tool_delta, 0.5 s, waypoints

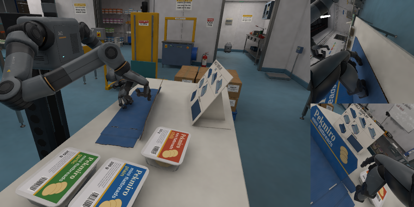R -63 299 694, 0 100 0, 98 0 21, 40, tips 17 13 113, 28 95 126, 6 44 75, -13 40 67. L -144 471 980, 52 82 -22, 22 12 97, 26, tips 14 -18 107, 27 -77 107, 6 -44 74, -13 -41 65. Base. Camera 476, 1 42 91, 100 -3 0

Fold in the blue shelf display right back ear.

R438507572500500502484t500506494i499485493m500500499r500501500 L508507514498501501501t503502501i500501502m500500500r500500500 B500500500
